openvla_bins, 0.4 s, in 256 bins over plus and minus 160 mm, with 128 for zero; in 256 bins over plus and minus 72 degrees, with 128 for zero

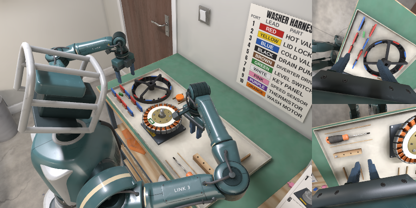R 155 112 937, 6 73 68, -59 -52 62, 23. L -155 -143 1252, 7 75 66, 68 -53 52, 80. Base. Camera 878, -7 -74 -67

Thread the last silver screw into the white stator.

169 173 77 124 77 81 54 128 128 128 128 128 128 186 128 128 128
